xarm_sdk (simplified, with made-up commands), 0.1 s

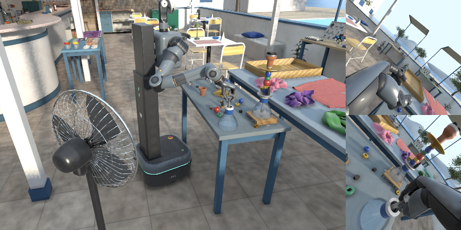R 209 -575 890, 3 -17 -98, 97 -24 7, 3, tips 17 38 122, 25 58 124, 6 55 124, -14 43 56. L 477 374 1112, 42 -89 -17, -90 -43 0, 36, tips 17 -20 124, 26 -73 125, 6 -73 124, -13 -40 67. Base. Camera -741 -1641 1492, 41 79 -45, 88 -47 -1
right.set_servo_cartesian([209.4, -574.7, 889.8, 175.6, 9.1, 75.6])
right.set_gripper_position(23)
right.move_thumb(16.5, 37.7, 122.4)
right.move_index(24.5, 58.2, 124.0)
right.move_middle(5.6, 55.3, 123.9)
right.move_ring(-13.6, 43.2, 56.5)
left.set_servo_cartesian([477.4, 374.3, 1112.0, -179.1, -80.0, -65.6])
left.set_gripper_position(320)
left.move_thumb(17.1, -20.3, 123.6)
left.move_index(25.9, -73.0, 124.8)
left.move_middle(5.6, -72.9, 124.4)
left.move_ring(-13.1, -40.3, 66.8)
base.move(0.0, 0.0, 0.0)

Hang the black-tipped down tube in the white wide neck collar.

right.set_servo_cartesian([209.5, -574.8, 869.8, 175.6, 9.2, 75.6])
right.set_gripper_position(0)
right.move_thumb(19.0, 56.4, 115.4)
right.move_index(23.5, 46.0, 119.2)
right.move_middle(5.6, 46.3, 119.3)
right.move_ring(-13.5, 42.8, 56.4)
left.set_servo_cartesian([477.5, 374.2, 1111.8, -179.1, -80.1, -65.6])
left.set_gripper_position(319)
left.move_thumb(16.9, -19.9, 123.6)
left.move_index(25.9, -72.5, 124.7)
left.move_middle(5.6, -73.0, 124.4)
left.move_ring(-13.2, -40.3, 66.5)
